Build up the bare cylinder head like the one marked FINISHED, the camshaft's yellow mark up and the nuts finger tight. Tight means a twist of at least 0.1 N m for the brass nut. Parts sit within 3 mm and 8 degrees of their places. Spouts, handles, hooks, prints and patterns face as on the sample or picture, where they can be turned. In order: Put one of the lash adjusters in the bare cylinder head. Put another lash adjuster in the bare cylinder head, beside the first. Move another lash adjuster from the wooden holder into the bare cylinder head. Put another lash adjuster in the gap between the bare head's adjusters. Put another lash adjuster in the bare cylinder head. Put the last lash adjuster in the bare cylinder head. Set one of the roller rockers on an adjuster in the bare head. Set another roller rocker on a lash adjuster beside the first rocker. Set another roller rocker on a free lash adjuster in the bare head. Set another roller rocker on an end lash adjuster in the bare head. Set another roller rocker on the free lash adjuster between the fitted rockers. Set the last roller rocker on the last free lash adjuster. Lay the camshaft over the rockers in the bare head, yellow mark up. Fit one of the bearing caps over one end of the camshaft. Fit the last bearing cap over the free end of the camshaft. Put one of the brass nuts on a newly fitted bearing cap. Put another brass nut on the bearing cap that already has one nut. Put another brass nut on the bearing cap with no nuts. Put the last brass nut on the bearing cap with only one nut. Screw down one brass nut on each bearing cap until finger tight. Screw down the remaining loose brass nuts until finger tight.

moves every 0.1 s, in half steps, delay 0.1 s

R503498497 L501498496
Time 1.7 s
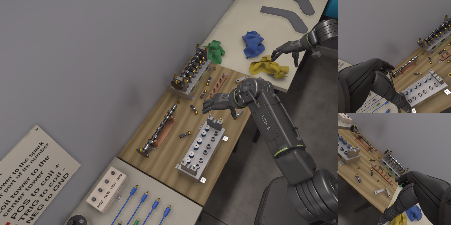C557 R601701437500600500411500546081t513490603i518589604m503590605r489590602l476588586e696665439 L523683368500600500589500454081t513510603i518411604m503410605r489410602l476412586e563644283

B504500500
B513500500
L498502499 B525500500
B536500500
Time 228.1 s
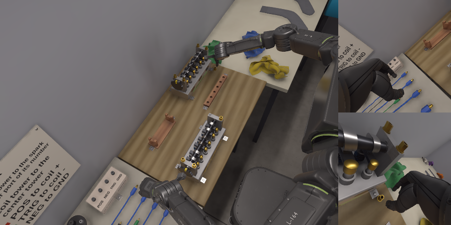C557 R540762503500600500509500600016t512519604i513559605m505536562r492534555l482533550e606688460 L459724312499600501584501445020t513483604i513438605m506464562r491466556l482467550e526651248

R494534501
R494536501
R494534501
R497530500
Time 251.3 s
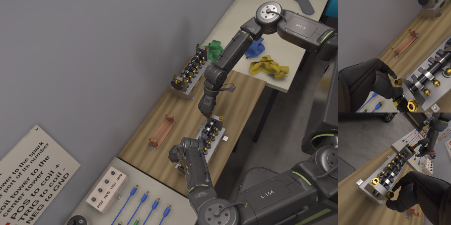C557 R519736401509597521458522412014t513521604i513558605m506536562r492534556l482533550e578655452 L486736346519598489584478450014t513479605i513442605m505463562r491466555l482467549e511657271

R510498498498364499500e465536461 L500498497500372503500e477498556
R508498499498364499500e455518451 L503496497499372502500e474476574
R508500499498364499500e452500445 L504498495498372499500e474454589
R507500501500364500500e446476436 L505498494497372500500e480442595
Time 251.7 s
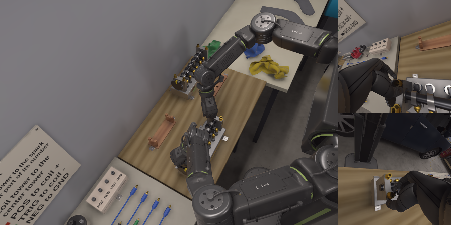C557 R520736401493598520535522409014t513521604i513558605m506536562r492534556l482533550e574662447 L486736347521598506595479522014t513479605i513442605m505464563r491466555l482467550e508657279

R507498503500372500500e451468437 L505496494497380500500e487440595
R505496504500410500500e464472453 L504496495497414500500e493456572
L503496497497454500500
R502498501502484501500
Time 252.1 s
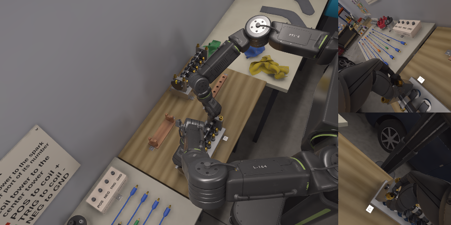C557 R520736401482598511584521450014t513521604i513558605m506536562r492534556l482533550e566658438 L486736346514598517564478574014t513479605i513442605m505464563r491466555l482467550e505648293

hold
hold
hold
R504502501500500500500t500504500i500497500 L503500500t500494500i500504500
R504506501 L503502500
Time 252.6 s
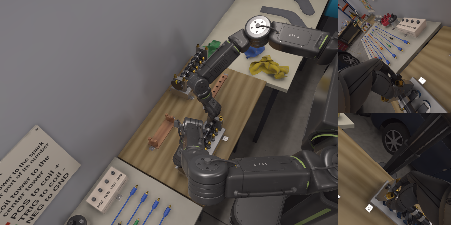C557 R520736401481598510586521453014t513521604i513558605m506536562r492534556l482533550e565657436 L486736346513598516561479576014t513479605i513442605m505464563r491466555l482467550e505646295

Rt500504500i500496500 Li500504500
R504502501500502500500t500504500i500496500 L503502500t500495500i500504500
R503500500500510500500i500496500 L503500500500508500500t500499500i500504500
R503500500500520500500t500503500i500496500 L502500501500520500500i500505500
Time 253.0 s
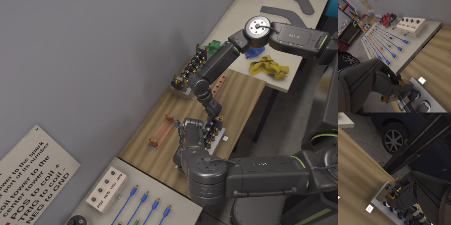C557 R520737401482598511585521452007t513525604i513553605m506536562r492534556l482533550e565657436 L486737346513598516562479576006t513474605i513447605m505464563r491466555l482467550e505647295

R501500498500536500500t500499500i500496500 L500498500500538500500t500500499i501505500
R501498498500552500500i500496500e509502515 L500498500500554500500i501505500
R501498498500574500500t500501500i500498500 L500498503502576501500t501493498i501505498
R500498500500592500500t501511497i502491497r500500499l500500499e522490530 L502500504500592500500t501482494i502513494m500500498r500500498l500500499e505510455
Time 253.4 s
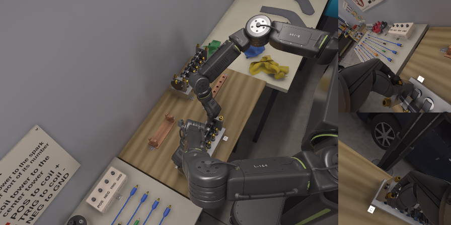C557 R520737400485598515572521434006t512525604i513550606m506536562r492534556l482533550e567658438 L486737346517598512578479559005t513475605i513450606m505464563r491466555l482467550e505646293

R498500499499602502500t502520493i503482492m500500498r500500497l500500498 L503500505500602500500t502473489i504522489m500500497l501500498e509532435
R497500500499604502500t503521492i504481491m500500497l501500498 L503500505500606500500t503472488i505524488r500500497e513550420
R496498499499606502500t503522492i504479490l501500498 L502498504502608501500t503474489m500500497l501499498e517546421
R497498500500606500500t503523490i504478489m500500497r500500498l501501498 L502498504502608501500m500500497r500500498l501500498
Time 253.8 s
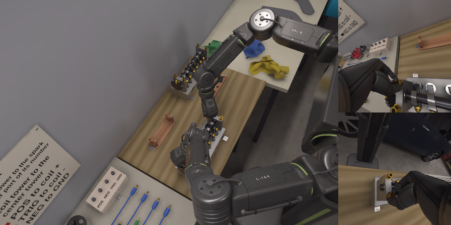C557 R520737400495598521523521405002t513528604i513548605m506536560r492534553l482533548e571655444 L486737346521598500598479505002t512471604i513451605m505464560r492466553l482467548e507650283

R499498502500606500500t503525490i505478489m500500497r500500498 L502500504502608501500r500500498e517522450
R499500504499606502500t503525489i504478489r500500498l500500498e516464513 L503500505500608500500m500500497r500500498l500500498
R499500504499606502500m500500497r500500498l500500498e516472513 L505498504500608500500e510506472
R499500504499606502500e512478510 L505498504500608500500m500500497r500500498l500500498e508506481
